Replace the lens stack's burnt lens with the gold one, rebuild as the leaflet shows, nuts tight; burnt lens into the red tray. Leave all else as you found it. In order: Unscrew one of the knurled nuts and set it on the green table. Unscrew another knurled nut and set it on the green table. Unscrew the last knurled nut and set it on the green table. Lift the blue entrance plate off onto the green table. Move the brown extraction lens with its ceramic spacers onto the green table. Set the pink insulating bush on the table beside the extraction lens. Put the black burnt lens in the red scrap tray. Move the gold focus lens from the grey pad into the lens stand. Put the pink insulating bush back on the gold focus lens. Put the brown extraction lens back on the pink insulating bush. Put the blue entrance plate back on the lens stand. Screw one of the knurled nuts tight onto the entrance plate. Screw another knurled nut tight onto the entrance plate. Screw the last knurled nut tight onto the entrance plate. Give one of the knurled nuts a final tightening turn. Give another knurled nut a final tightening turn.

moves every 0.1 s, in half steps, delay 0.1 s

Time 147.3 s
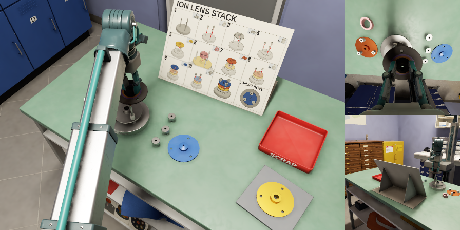C552 R470672412500600500590500456029e467621388

R639504469500504500500
R639508469
R639512469499504499500
R639512469499504499500
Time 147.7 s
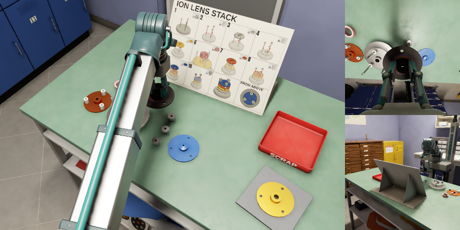C552 R491672407500600500589500454029e486621383

R639514469
R639514469500504500500
R639516469500504500500
R640518471500504500500
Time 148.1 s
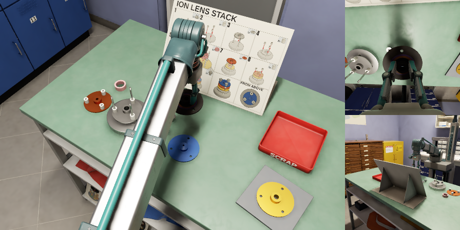C552 R513675403500600500588500452029e505624380

R640520471500504500500
R640522471501504499500
R637522471501504499500
R636522469499504499500
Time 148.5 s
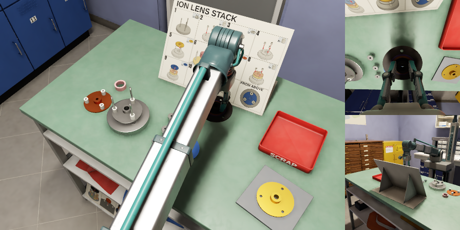C552 R536678398499600500587501450029e525626376

R637524471499504499500
R637526471499504499500
R637530471500504500500
R636530469500504500500
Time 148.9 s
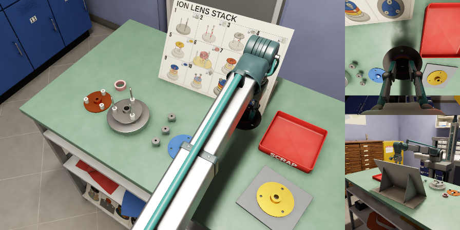C552 R558682393500600500586500448029e544630373

R636532469500504500500
R634536471501504499500
R627540472501504499500
R615544476500504500500
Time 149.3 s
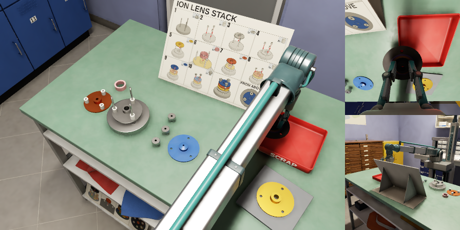C552 R579688389500600500584500446029e564635369

R585544480
R555540487499502499500
R527528493
hold
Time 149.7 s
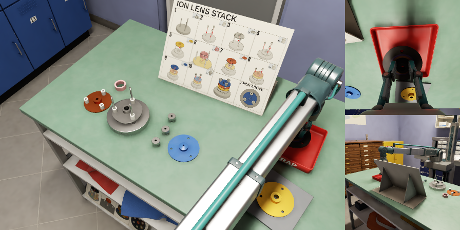C552 R595695385499600500584501445029e578641367

R504504499
hold
hold
hold
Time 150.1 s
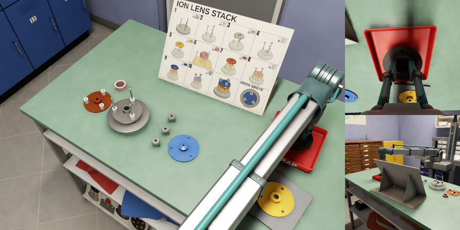C552 R596697385500600500583500445029e579643367

R500512500
R500526500
R500542500
R500548500
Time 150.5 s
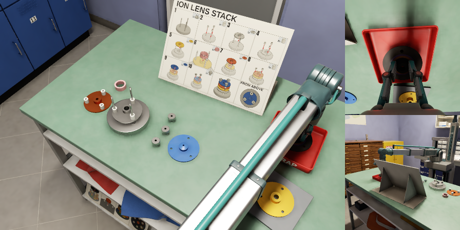C552 R596700385500600500583500445029e580644367

R499544499
R499532499
R500520500
hold
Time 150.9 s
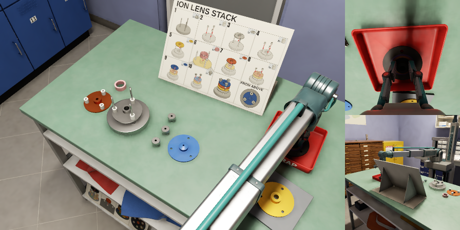C552 R596707385500600500583500445029e579651366

R500502500
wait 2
R500500500500500500510
R500500500500500500508
hold
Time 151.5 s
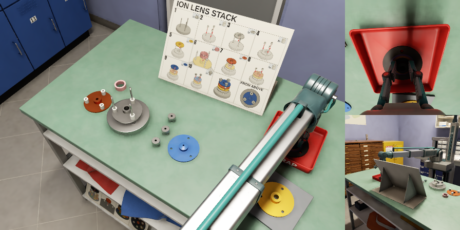C552 R596707385500600500583500445030e580652367

hold
hold
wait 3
R500482500
R499464499
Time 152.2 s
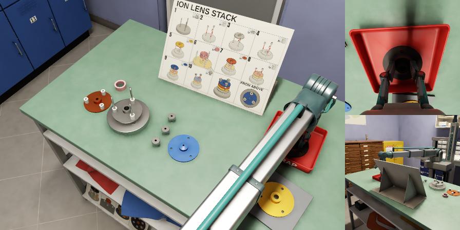C552 R596707385500600500583500445038e580652367

R497446492500502500500
R492438480
R479438453500506500500
R463444426500508500500
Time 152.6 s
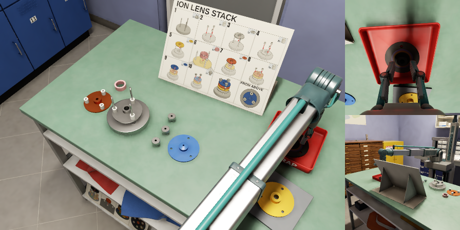C552 R596699383500600500583500444038e579646366

R451456402500508500500
R444466390500508500500
R441476384500508500500
R441486381500510500500
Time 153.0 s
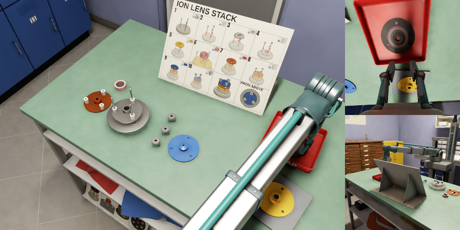C552 R588692368500600500580500441038e572639353

R440492380500510500500
R441498381499510501500
R445506388499508501500
R452514401499508501500
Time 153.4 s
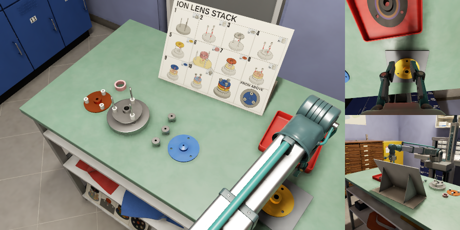C552 R579691349500600500577500436038e562638334

R465524428
R478526455
R487522479
hold
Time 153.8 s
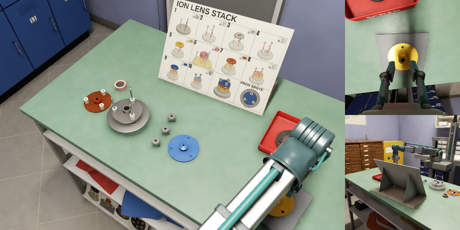C552 R573694338500600500575500434038e555640321

hold
hold
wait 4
R500516500
R501532499500502500500
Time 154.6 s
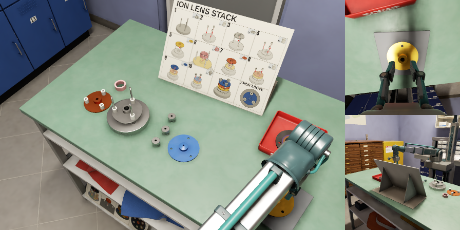C552 R573695337500600500575500434038e555642321

R501548499
R500556500
R500550500
R500538500
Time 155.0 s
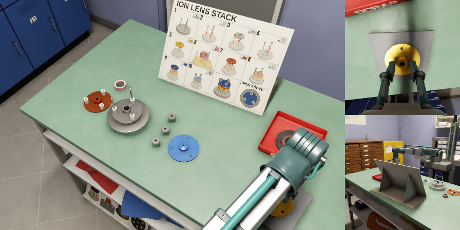C552 R573702337500600500575500433038e555647320

R500524500
hold
hold
R500500500500500500462
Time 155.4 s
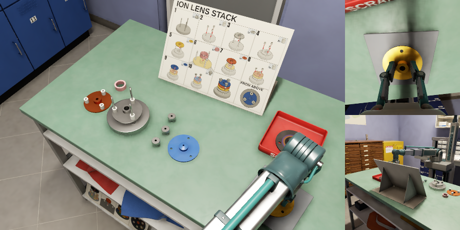C552 R573706337500600500575500433038e555651320

hold
hold
hold
hold
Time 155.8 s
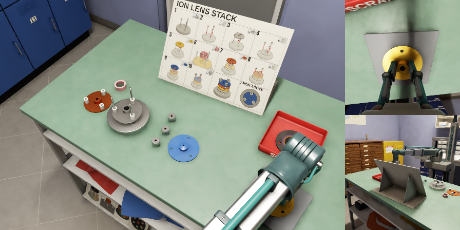C552 R573706337500600500575500433030e555651320

hold
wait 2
R499482501
R493462504
R474440517500498500500
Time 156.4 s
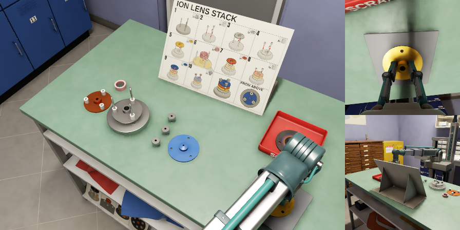C552 R573706337500600500575500433029e555651320

R450428532500496500500
R426426551500494500500
R409430562500492500500
R397438569500492500500
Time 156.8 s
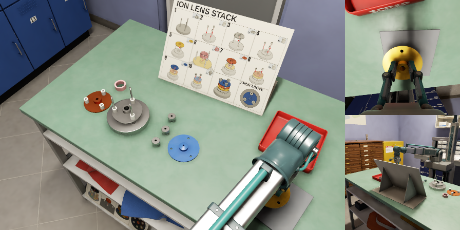C552 R567696341500600500576500435029e549643324

R391444572500492500500
R388450575500492500500
R388452575501492501500
R388456577501492501500
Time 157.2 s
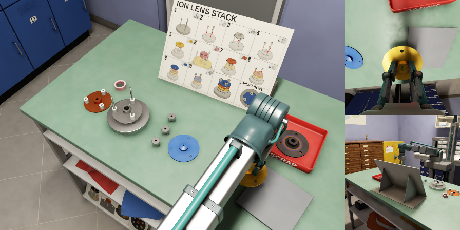C552 R550687353500600499579499438029e535635333

R388458577501492501500
R385462577500492500500
R385464577500492500500
R385466577500492500500
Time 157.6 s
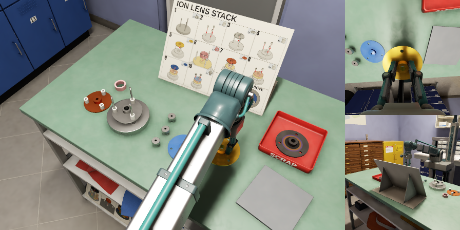C552 R532680365500600500581500442029e520629344

R385466577501492501500
R384470576501492501500
R382472577501492501500
R384474579500492500500
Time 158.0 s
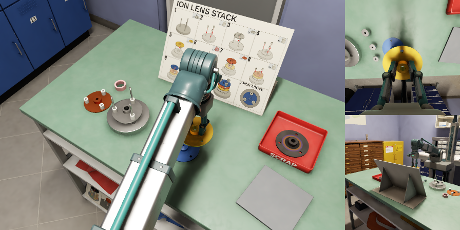C552 R514675377500600500584500445029e504625355

R384474579500492500500
R384476579500492500500
R381480579501492501500
R381484579500492503500
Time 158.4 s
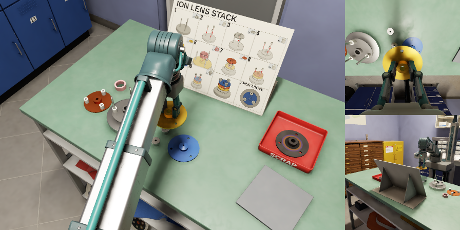C552 R495671390501600500586499449029e489621367

R382488580500492503500
R382494580500492500500
R385502577500492500500
R397516569500492500500
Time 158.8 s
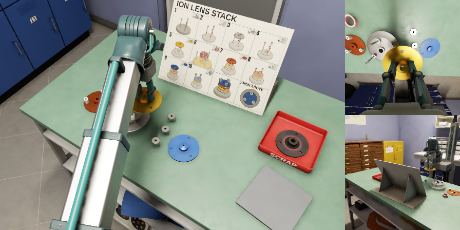C552 R477670403500600500588500453029e473619379

R414528558
R443536537501496501500
R469536520
R489526506
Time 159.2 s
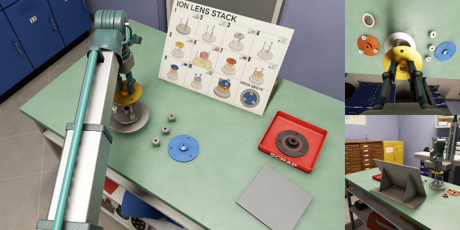C552 R462673413500600500590500456029e460622389

hold
hold
R500500500
hold
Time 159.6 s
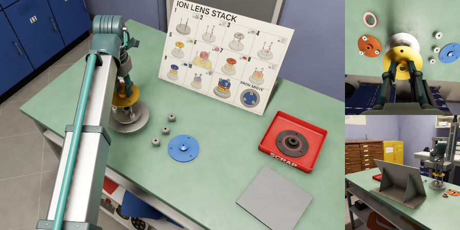C552 R460677414500600500590500456029e459625389

hold
R500500500
R500504500
R500510500
R500512500
R500512500
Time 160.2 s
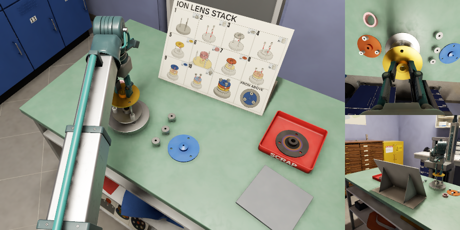C552 R460678414500600500590500456029e459626389

R500512500
R500512500
R500514500
R500512500
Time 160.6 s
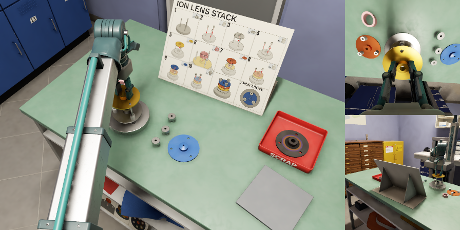C552 R460680414500600500590500456029e459628389

R500514500
R500512500
R500514500
R499514499
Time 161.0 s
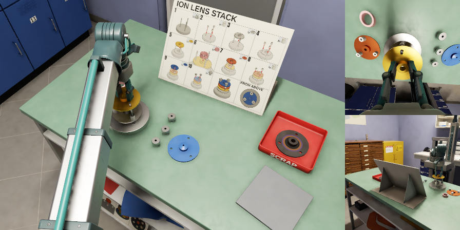C552 R460683414500600500590500456029e459630389

R499514499
R499512499
R500512500
R500512500
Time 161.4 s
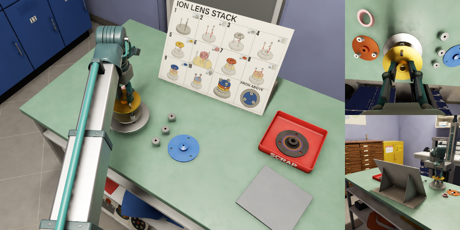C552 R460685414500600500590500456029e459633389

R501512499
R501512499
R500512500
R500514500
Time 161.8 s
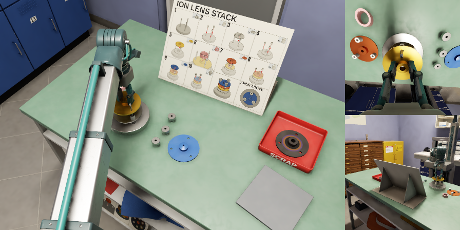C552 R460687414500600500590500456029e459635389

R500514500
R500514500
R500514500
R500512500
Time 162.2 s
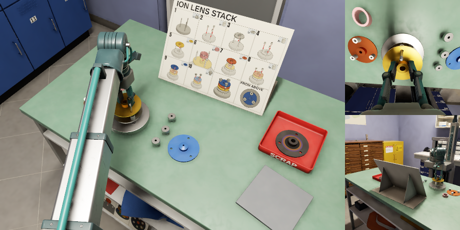C552 R460690414500600500590500456029e459637389

R500512500
R500510500
hold
hold
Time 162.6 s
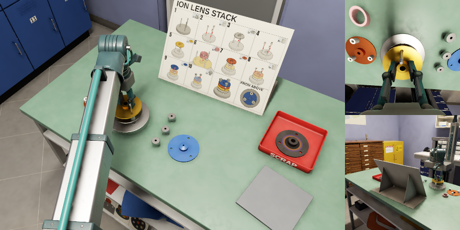C552 R460692414500600500590500456029e459639389

hold
R500502500500500500510
R500502500500500500508
hold
hold
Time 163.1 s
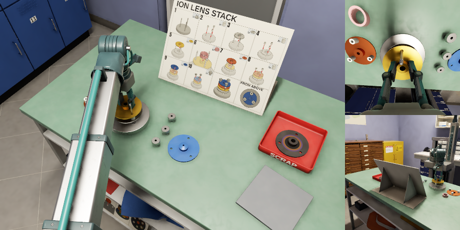C552 R460693414500600500590500456033e459639389

hold
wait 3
R500482500
R500460500
R500436500
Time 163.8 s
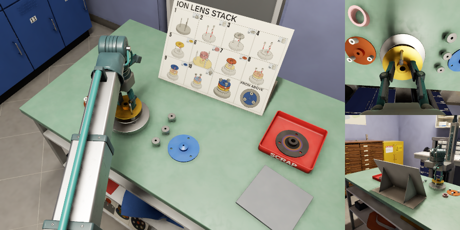C552 R460692414500600500590500456038e459639389

R500420500
R499414507
R494416520500500500516
R484426549
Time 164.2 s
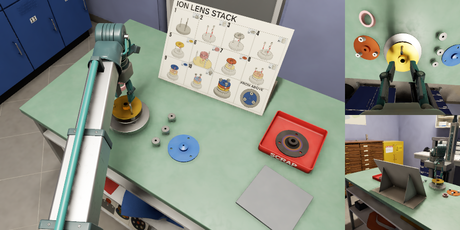C552 R460681414500600500590500456038e459629389

R476440581
R467464609
R463488621
R463516624
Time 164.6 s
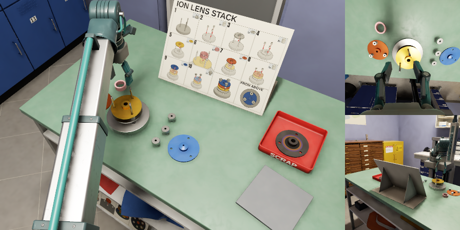C552 R457671424500600500590500456054e456620400

R466542619
R469570605
R473592589
R480604565
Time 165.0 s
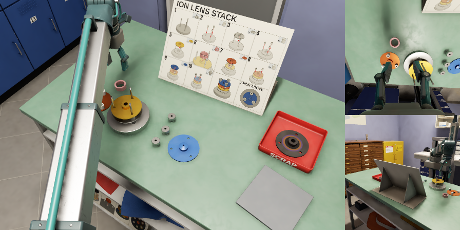C552 R452675443500600500590500456054e451623419

R487610544
R493594524
R497572511
R500544503
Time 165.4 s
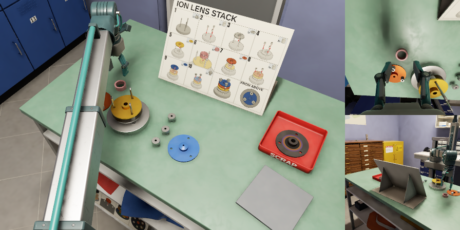C552 R449692452500600500590500456054e449638427

R500522500
hold
hold
hold
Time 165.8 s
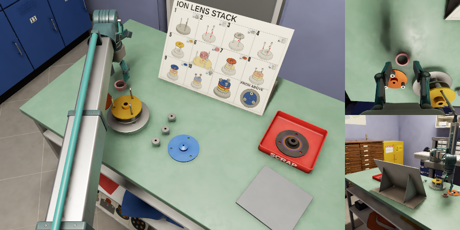C552 R449697452500600500590500456054e449643427

hold
R500514500
R500532500
R500548500
R500556500
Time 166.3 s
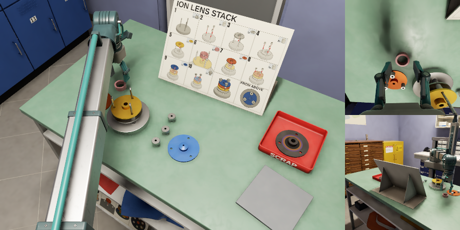C552 R449699452500600500590500456054e449645427

R500548500
R500538500
R500524500
hold
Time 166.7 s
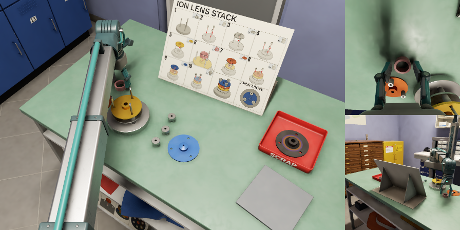C552 R449707452500600500590500456054e449652427

hold
R500500500500500500484
hold
R500500500
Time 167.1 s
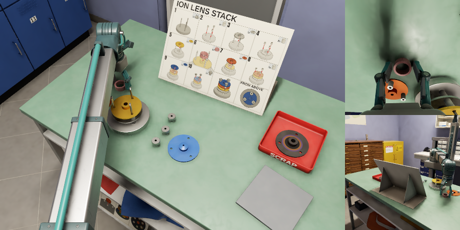C552 R449709452500600500590500456054e449653427

hold
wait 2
R500500500500500500494
hold
hold
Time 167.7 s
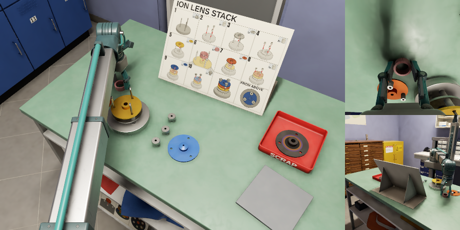C552 R449709452500600500590500456043e449653427

R500480500
R500456500
R501420496
R503392489
R507374476
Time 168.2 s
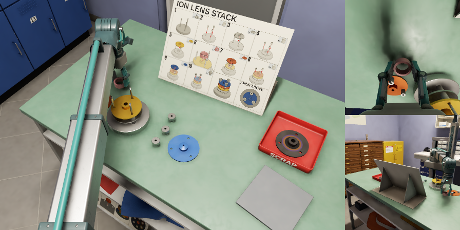C552 R449703452500600500590500456043e449648427

R511368463
R519374442
R524386422
R530408400
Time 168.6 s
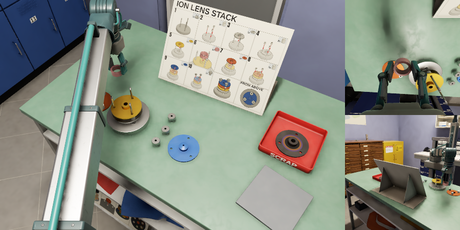C552 R450683447500600501590500456043e450630422

R534432384
R537464373
R539492371
R533518388
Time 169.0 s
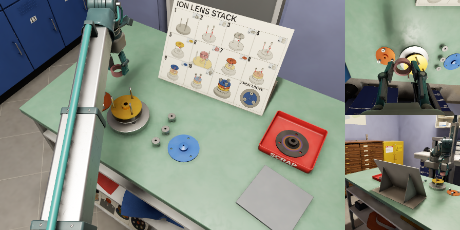C552 R455671430500600501590500456043e455619406

R526536412
R516548448
R507556473
R503558492
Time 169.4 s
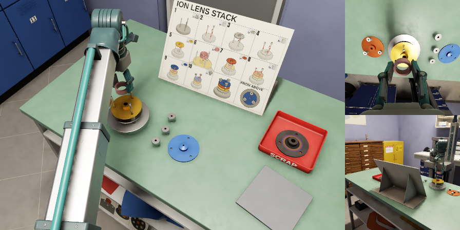C552 R460675415500600500590500456043e459623390

R501560499
R500552500
R500544500
R500528500
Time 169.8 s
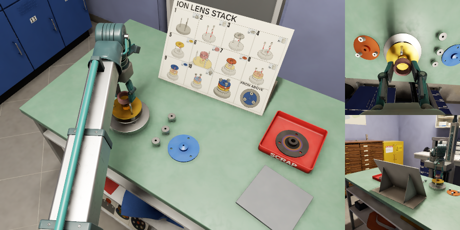C552 R460684414500600500590500456043e459631389

R500514500
hold
hold
hold
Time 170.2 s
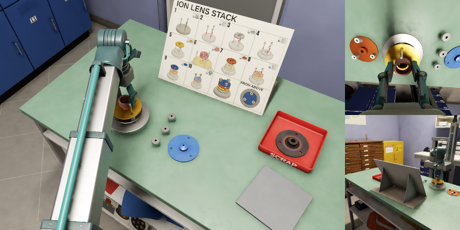C552 R460687414500600500590500456043e459635389

R500502500
R500506500
R500510500
R500512500
R500514500
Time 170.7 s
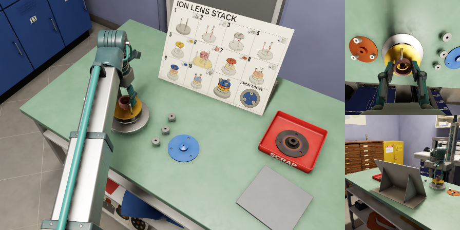C552 R460688414500600500590500456043e459635389

R500514500
R500514500
R500514500
R500510500
